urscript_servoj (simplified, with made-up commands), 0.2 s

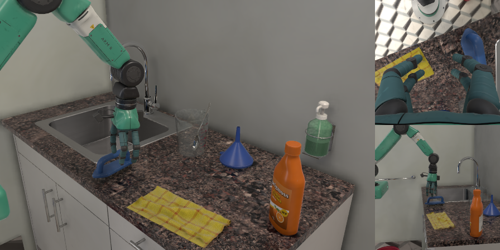R joints 5 36 107 2 43 -81, 504 -30 139, -10 4 -99, 27 96 1, 59, tips 18 -37 147, 18 38 147, -18 38 147, -18 -38 147. Torso joints 932. Camera 8 -855 636, 62 68 -39, 74 -67 1
servoj([0.0828, 0.6245, 1.8622, 0.0397, 0.7577, -1.4113])
rq_move(135)
set_thumb([0.018, -0.037, 0.147])
set_index([0.018, 0.038, 0.147])
set_middle([-0.018, 0.038, 0.147])
set_ring([-0.018, -0.038, 0.147])
set_torso([0.932])

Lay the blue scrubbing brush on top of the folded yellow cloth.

servoj([-0.0207, 0.6206, 1.8504, 0.0230, 0.7362, -1.4312])
rq_move(134)
set_thumb([0.018, -0.038, 0.147])
